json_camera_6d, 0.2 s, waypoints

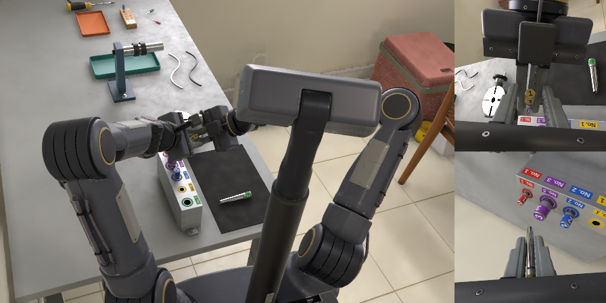R -94 -29 1332, -82 31 47, 29 95 -13, 10. L -82 -37 1293, 42 -1 91, 29 95 -12, 31. Camera 1120, 9 -71 -70
{"right": {"position": [-0.094, -0.029, 1.332], "rotation": [0.487, -0.032, 0.873, 0.287, 0.950, -0.126], "gripper": 0.010}, "left": {"position": [-0.082, -0.037, 1.293], "rotation": [0.858, -0.317, -0.405, 0.292, 0.948, -0.122], "gripper": 0.031}}

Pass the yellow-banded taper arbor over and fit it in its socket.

{"right": {"position": [-0.094, -0.029, 1.332], "rotation": [0.487, -0.032, 0.873, 0.287, 0.950, -0.126], "gripper": 0.000}, "left": {"position": [-0.083, -0.037, 1.293], "rotation": [0.857, -0.317, -0.406, 0.293, 0.948, -0.121], "gripper": 0.000}}
